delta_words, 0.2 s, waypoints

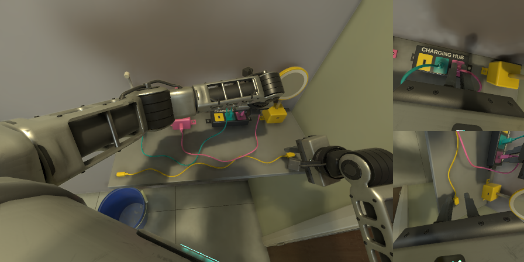R 284 442 249, -8 82 57, -29 -57 77, 28. L 174 447 446, -3 87 49, 100 0 7, 10. Base. Camera 513, 0 79 61, 100 0 0

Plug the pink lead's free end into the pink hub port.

R right 0 L left 1 down 5 away 4 tipaway 0 close 10 B500500500
